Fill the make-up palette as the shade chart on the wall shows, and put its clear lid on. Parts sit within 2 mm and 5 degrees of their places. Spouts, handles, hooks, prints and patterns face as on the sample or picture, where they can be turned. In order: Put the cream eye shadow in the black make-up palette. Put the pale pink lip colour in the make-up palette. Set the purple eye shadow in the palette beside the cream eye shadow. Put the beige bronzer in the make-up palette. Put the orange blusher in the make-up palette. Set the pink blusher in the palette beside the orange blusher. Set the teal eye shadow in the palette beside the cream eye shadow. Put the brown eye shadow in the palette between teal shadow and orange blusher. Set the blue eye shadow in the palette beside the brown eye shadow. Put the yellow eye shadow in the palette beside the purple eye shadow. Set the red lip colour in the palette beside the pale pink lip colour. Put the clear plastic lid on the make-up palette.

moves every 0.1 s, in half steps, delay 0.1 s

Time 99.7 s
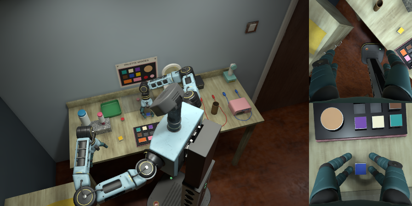C551 R464856506506592461401500484037t519473631i519527631m481527631r481473631e534779525 L396800402500600500553500585112t519566631i519434631m481434631r481566631e407756327

hold
hold
Rt500504500i500495500m500495500r500505500
hold
Rt500504500i500495500m500495500r500505500
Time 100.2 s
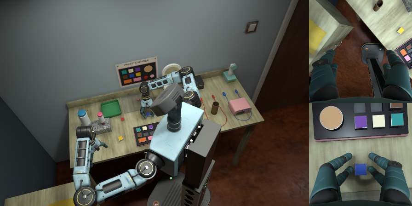C551 R465856506506592461401500484034t519475631i519525631m481525631r481475631e533779525 L397800402500600500553500585112t519566631i519434631m481434631r481566631e407756327

Ri500496499m500496499r500504499
Rt500508498i500487496m500487496r500513496
Rt500513495i500480492m500479492r500521492
R501496498t500512496
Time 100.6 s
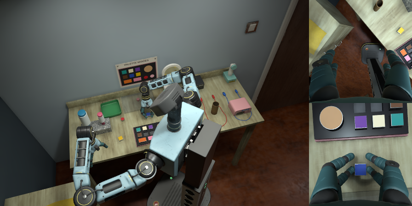C551 R465856506506592461401500484018t519481630i519516629m481521631r481479630e533779525 L397800402500600500553500585112t519566631i519434631m481434631r481566631e407756327

R501482498t500495502i500509503m500501501r500499501
R500466496m500501501r500499501
R501454487e502480504
R498448471
